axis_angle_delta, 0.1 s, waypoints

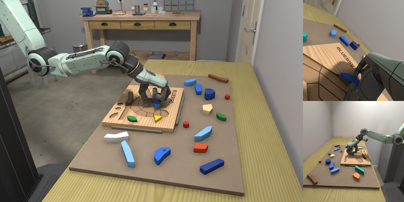R 703 -96 46, 5 0 -100, 98 19 5, 8, tips 23 36 128, 24 73 131, 8 54 75, -14 51 67. Base. Camera 747 -948 509, -7 88 -47, 100 6 -4

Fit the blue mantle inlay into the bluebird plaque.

position: 0.0 -0.1 -0.2; rotation: 0.33 0.45 0.83 0.4; gripper: 0.0; thumb: 0.0 0.3 -0.2; index: 0.1 -0.6 -0.3; middle: 0.0 0.0 0.1; ring: 0.0 0.0 0.0
